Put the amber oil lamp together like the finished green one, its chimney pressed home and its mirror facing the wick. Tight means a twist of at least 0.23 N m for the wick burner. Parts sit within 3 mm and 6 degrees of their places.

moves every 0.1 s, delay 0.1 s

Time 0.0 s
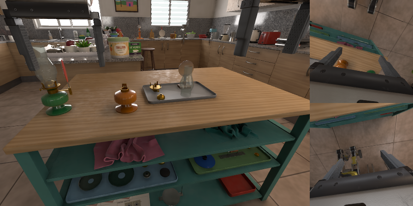C527 R552510322500600500596500527110e595481270 L457516322500600500404500473110e428478258 E484527

hold
B502500497
B506500490
B511500480
B517500469
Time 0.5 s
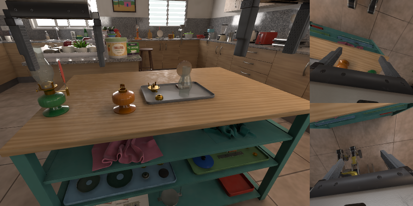C527 R552510322500600500596500527110e595481271 L457516322500600500404500473110e428478256 E484527

R501500500 L501500501 B522499459
B527498451
B531498443
B535498436
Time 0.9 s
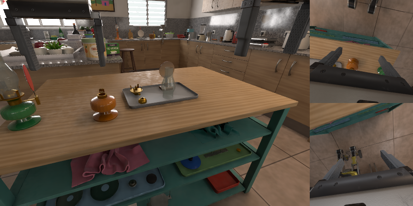C527 R552510322500600500596500527110e594481271 L458516322500600500404500473110e428478254 E484527

B538498431
B540498427
R501500500 B541497423
L501500500 B542496421
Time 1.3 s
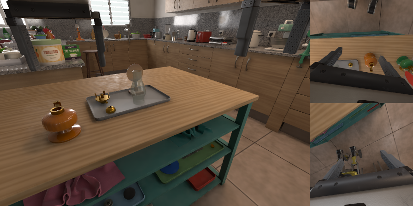C527 R552510322500600500596500527110e594481271 L458516322500600500404500473110e428478253 E484527

B543497421
B543497422
B541497424
B539497428
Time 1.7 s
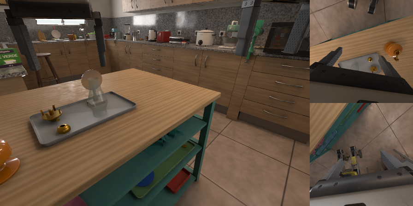C527 R553510322500600500596500527110e594481271 L458516322500600500404500473110e428478253 E484527

B536498433
B533498439
B529498446
R500500500 B525499455
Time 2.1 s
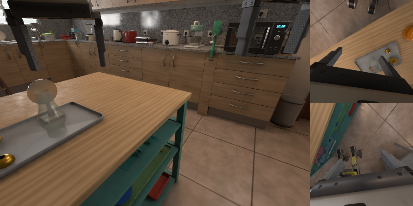C527 R552510322500600500596500527110e594481270 L458516322500600500404500473110e428478255 E484527

L499500499 B520500464
B514500473
R499500500 B508500483
L500499499 B503500494
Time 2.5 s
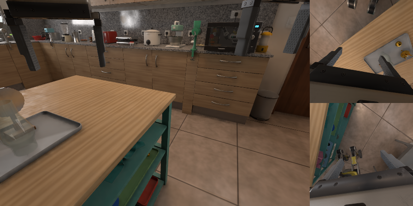C527 R552510322500600500596500527110e595481270 L457516322500600500404500473110e428478257 E484527

B501500503
L499500500 B500500510
B500500516
B501500523
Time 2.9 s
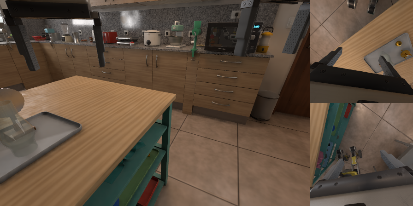C527 R552510322500600500596500527110e595481270 L457516322500600500404500473110e429478258 E484527

R499500500 L499500500 B501500530
L499500500 B501500536
B501500542
B501500548
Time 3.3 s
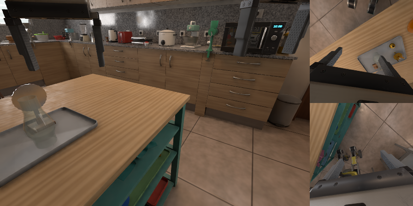C527 R552510322500600500596500527110e595481269 L457516322500600500404500473110e429478259 E484527

R499500500 B501500554
B501500559
B501500563
L499500500 B501500567
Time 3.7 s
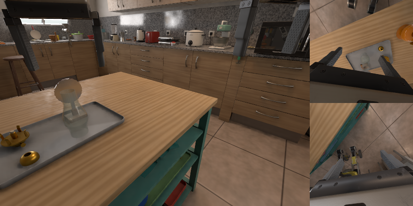C527 R552510322500600500596500527110e596481268 L457516322500600500404500473110e429478259 E484527

B501500571
B501500575
B501500578
B501500580
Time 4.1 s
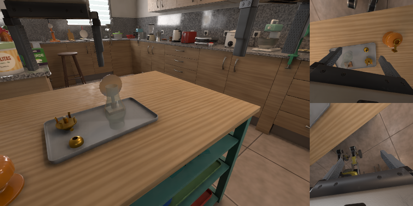C527 R552510322500600500596500527110e596481268 L457516322500600500404500473110e429478260 E484527

L500500499 B501500582
B501500583
R499500500 B501501584
B501501584
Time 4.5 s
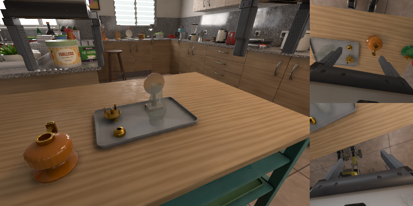C527 R552510322500600500596500527110e596481267 L457516321500600500404500473110e429478260 E484527

B501500583
B501500582
R501500500 B501500580
B502500578
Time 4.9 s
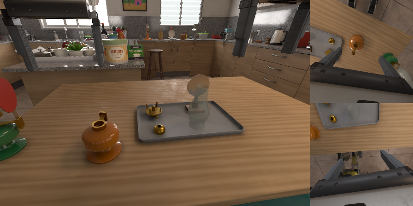C527 R551510323500600500596500527110e596481268 L457516321500600500404500473110e429478259 E484527

B502500576
B501500573
L500500500 B500500569
B501500564
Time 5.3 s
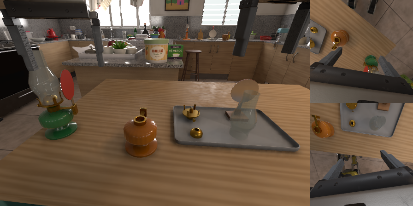C527 R552510323500600500596500527110e596481268 L457516321500600500404500473110e429478259 E484527

B501500560
B501500555
B501500550
R501500500 L501500500 B501500544
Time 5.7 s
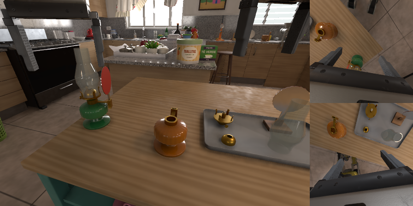C527 R552510323500600500596500527110e595481269 L457516321500600500404500473110e429478259 E484527

R501500500 B500500538
B500500531
B500500525
B500500518
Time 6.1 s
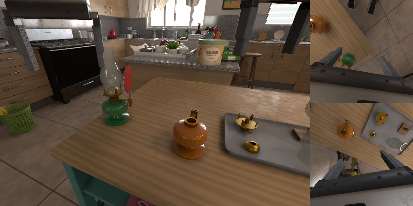C527 R552510322500600500596500527110e595481270 L457516321500600500404500473110e428478258 E484527

B500500512
R501500500 L501500500
R501500500 L501500501
hold
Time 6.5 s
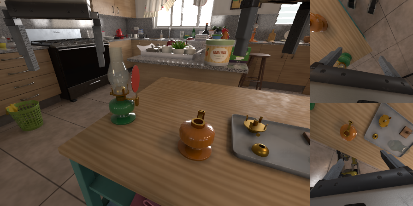C527 R552510322500600500596500527110e595481271 L457516322500600500404500473110e428478257 E484527

hold
hold
E493499
E471497
E442494
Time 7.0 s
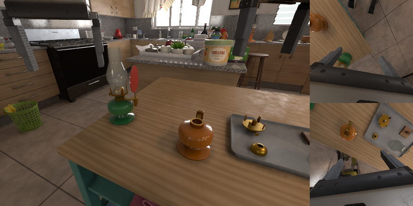C527 R551510323500600500596500528110e594481272 L456516321500600500404500472110e428478257 E484527

E421493
E421493
E443495
hold
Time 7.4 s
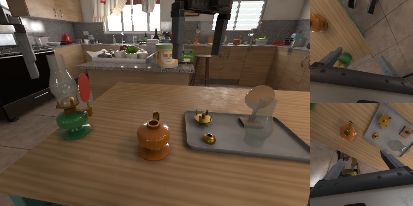C526 R519510334500600500583500556110e576482298 L429517303500600500417500444110e422478233 E466525

hold
hold
hold
hold
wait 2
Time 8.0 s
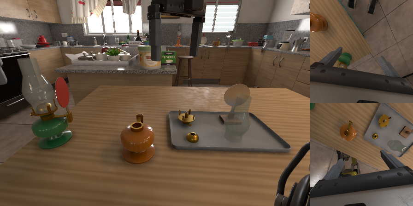C525 R511511335500600500579500562110e571482304 L424517298500600500421500438110e422479228 E462525

R500496500e500496500 L500496500e500496500
R500488500e500488500 L500488500e500488500
R500481500e500481500 L500481500e500481500
R500479500e500479500 L500479500e500479500
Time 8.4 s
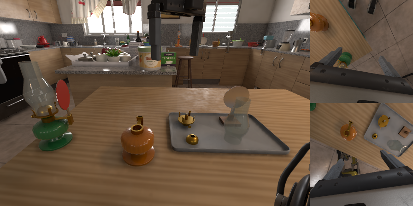C525 R511510335500600500579500562110e571483304 L424517298500600500421500438110e422480228 E462525

R500482500e500481500 L500482500e500481500
R500490500e501488500 L500490500e500488500
R500497500 L500497500
hold
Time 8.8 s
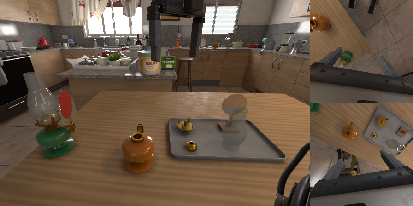C525 R511511335500600500579500562110e571482304 L424517298500600500421500438110e422479228 E462525

hold
hold
hold
R502506505500501500478 L507506500500499499500
R505514512500503500500 L514515500501496497500
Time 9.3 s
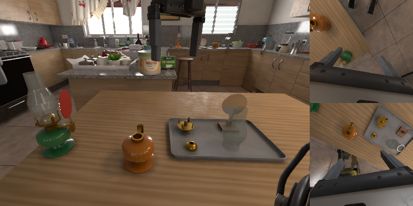C525 R511511335500600500579500562110e571482304 L424517298500600500421500438110e422479228 E462525

R510524522500511500500 L524525501502489490500
R514532529500520500500 L533532502504481482500
R515535533500527500500 L535534504505474475500e478505484
R516535534500531500500 L534531506506469472500
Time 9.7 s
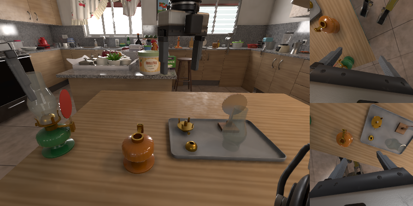C525 R516522346500600500590500543088e574486307 L436529299519598506438517424110e418479225 E462525

R516535533500533500500 L531529508506468471500
R515537533500534500500 L530528510507468470500
R514537533501534500500 L528527511507467470500e478514483
R515537532501533499500 L527527512507467470500e481514488
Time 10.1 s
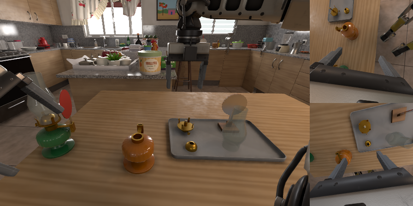C525 R523538360500600499600500494088e575491311 L450542303549581532492541409110e407484217 E462525

R515538530500532500500 L526527513507468470500
R513540529500531500500 L525526514506468470500
R511540525501524500500 L523525514506469471500
R509537520501515500500 L522525513506469472500
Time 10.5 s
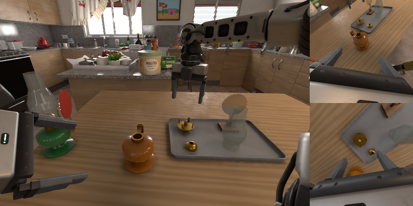C525 R529556373500600499586499449088e573495316 L461553308556552565553538424110e399492216 E462525

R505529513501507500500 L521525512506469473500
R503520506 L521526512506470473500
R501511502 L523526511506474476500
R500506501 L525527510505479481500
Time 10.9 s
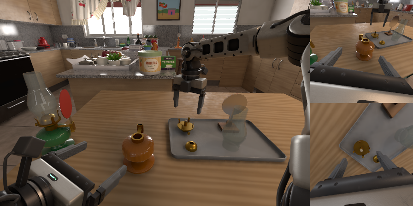C525 R531567378500600500580500441088e572500320 L471565314536526590591513460110e393515231 E462525

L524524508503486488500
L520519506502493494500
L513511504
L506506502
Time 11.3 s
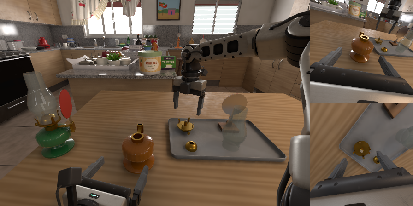C525 R531568378500600500581500441088e572500320 L480574317523517596597500477110e401538247 E462525

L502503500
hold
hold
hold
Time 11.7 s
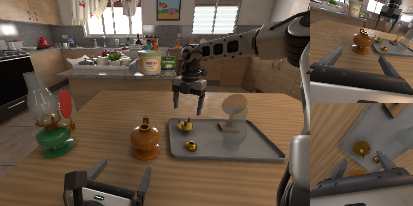C525 R531568378500600500581500441088e572500320 L481575317523517596597500477110e403540248 E462525

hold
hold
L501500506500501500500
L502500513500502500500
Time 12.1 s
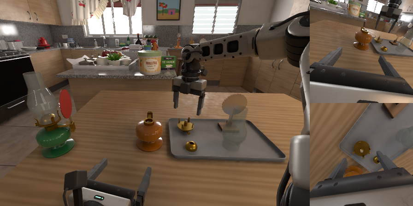C525 R531568378500600500581500441088e572500320 L481575317523517596597500476110e403540248 E462525

L504499521500504500500
L505500526500505500500
L504500524500504500500
L503500517500503500500
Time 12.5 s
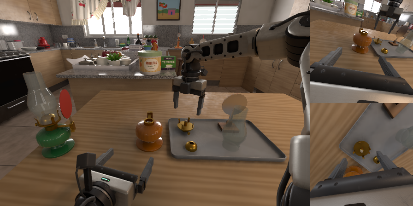C525 R531568378500600500581500441088e572500320 L483575327529517594596500471110e404539250 E462525

L502500510500502500500
L501500505
L500500501500501500500
hold
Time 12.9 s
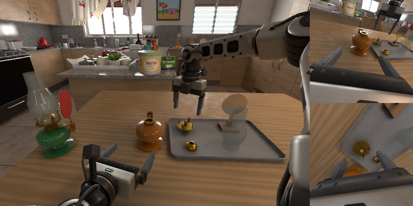C525 R531568378500600500581500441088e572500320 L484575331531517593595500468110e406539251 E462525

hold
hold
L501500509500502500500
L503500517500504500500
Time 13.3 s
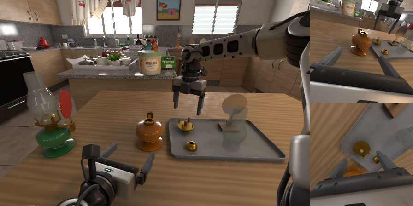C525 R531568378500600500581500441088e572500320 L484575331532517593595500467110e405539251 E462525

L504500521500505500500
L504500521499505500500
L502500515
L502500507500501500500
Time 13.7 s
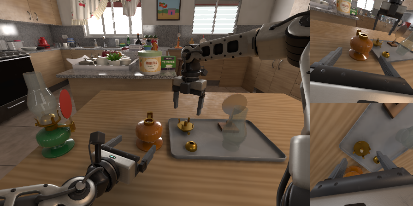C525 R531568378500600500581500441088e572500320 L485575340538518591592500461110e408539253 E462525

L501500502
hold
hold
R501504500 L502501506
R501510500 L505502513
